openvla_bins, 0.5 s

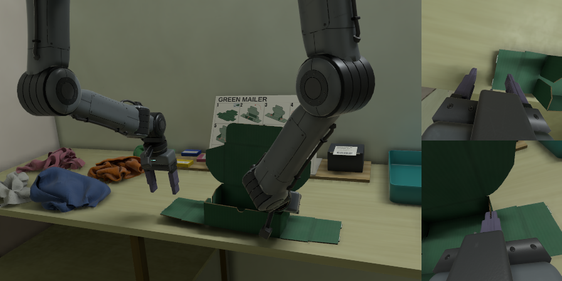R 208 179 1079, 33 29 90, 92 10 -38, 2. L -141 145 1196, 14 91 39, 92 3 -40, 66. Base. Camera 525, -8 -96 -26

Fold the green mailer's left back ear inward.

128 128 128 130 128 130 0 103 167 152 119 128 133 179 128 128 128
